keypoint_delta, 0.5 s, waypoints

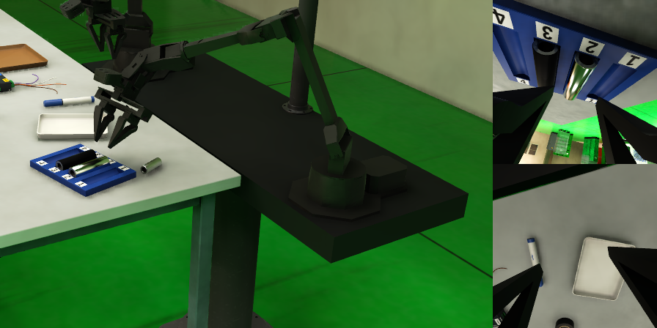R -309 658 2002, 2 100 0, 58 -1 -81, 66. L -267 762 1687, -42 77 -48, 77 3 -63, 43. Camera 837, 3 43 90, 100 -7 0

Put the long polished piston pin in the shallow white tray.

R500500500500500500500500500 L472544463498497496501501499
